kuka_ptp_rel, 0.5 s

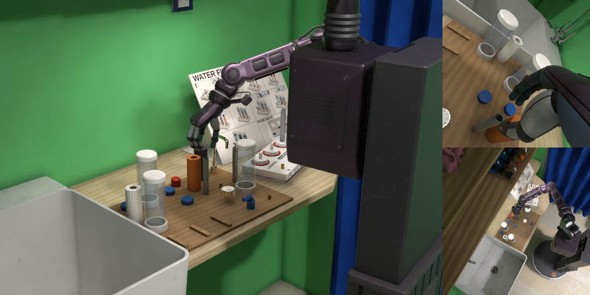R joints 89 55 -109 95 112 -40 -40, 500 -172 154, -1 -1 -100, 40 92 -1, 30, tips 13 18 104, 20 61 105, 6 61 105, -8 34 55, -18 33 50. Torso joints 720. Base. Camera -425 1012 733, 55 -75 -36, -81 -59 0

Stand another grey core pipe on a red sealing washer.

PTP_REL {A1 -4.97, A2 -0.99, A3 0.79, A4 -2.79, A5 0.29, A6 2.89, A7 -3.74}
